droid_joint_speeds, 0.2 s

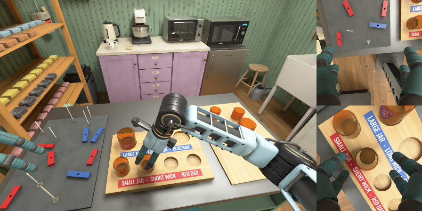R joints 63 23 -63 110 -113 93 -80, 429 18 113, 13 30 -94, 91 -40 -1, 76, tips 18 -46 131, 19 46 131, -19 46 131, -19 -46 131. L joints 152 92 -114 136 -72 109 -43, 322 321 265, 21 0 -98, 0 -100 0, 112, tips 19 66 131, 19 -66 131, -19 -66 131, -19 66 131. Torso joints 715. Base. Camera 139 -1 548, 78 -3 -62, -4 -100 0

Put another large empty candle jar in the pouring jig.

[0.01, 0.56, 0.32, 0.13, 0.32, 0.05, -0.29, 0.32, 0.000, 0.000, 0.000, 0.000, 0.000, 0.000, 0.000, 0.000, 0.000, 0.000, 0.000, 0.000, 0.00, -0.01, 0.00, 0.00, 0.00, 0.00, 0.01, 0.00, 0.000, 0.000, 0.000, 0.000, 0.000, 0.000, 0.000, 0.000, 0.000, 0.000, 0.000, 0.000, 0.000, 0.000, 0.000, 0.00]
